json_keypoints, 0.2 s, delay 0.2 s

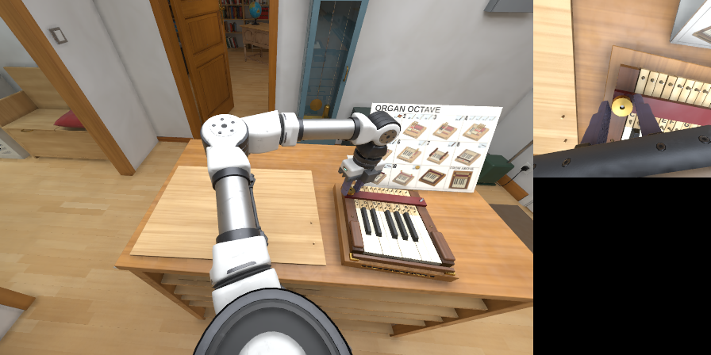R 676 -236 987, 1 0 -100, 35 -94 0, 35. Base. Camera 251 6 1458, 70 5 -71, 7 -100 0
{"arm": {"points": [675.7, -236.4, 1107.3, 666.8, -210.6, 987.3, 685.9, -261.9, 987.3]}, "base": [0.0, 0.0, 0.000]}

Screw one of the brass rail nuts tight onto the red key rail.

{"arm": {"points": [675.3, -236.8, 1107.8, 649.6, -229.6, 987.6, 702.5, -243.5, 987.9]}, "base": [-0.1, 0.0, 0.000]}
